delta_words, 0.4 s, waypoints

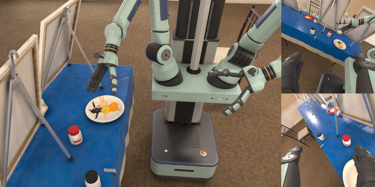R -179 699 840, -21 66 -72, -68 43 59, 152, tips 0 -92 177, 15 90 178, -15 90 178. L 333 648 760, -85 53 3, -22 -40 89, 152, tips 0 92 177, 15 -91 178, -15 -91 178. Camera 969, 0 65 76, 100 0 0

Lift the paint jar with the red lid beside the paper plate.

R away 1 cw 1 tipright 1 close 4t500507500i500493500m500493500 L left 16 down 6 tipaway 0 close 4t500493500i500508500m500508500
